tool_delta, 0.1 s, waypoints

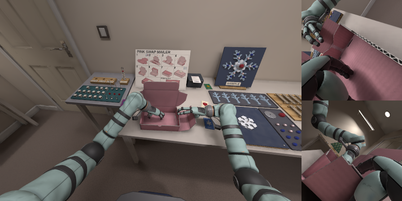R 182 476 347, -63 76 16, -76 -64 8, 80, tips 13 -10 103, 17 81 107, 4 85 105. L 17 520 367, 2 98 18, -100 1 6, 61, tips 10 -4 105, 16 -77 105, 3 -79 105. Base. Camera 534, -1 70 71, 100 2 0

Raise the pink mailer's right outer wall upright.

R500490514500500500496t500504501i500503499m500500500 L501503513499499500504t502503500i502499500m500500500 B500500500
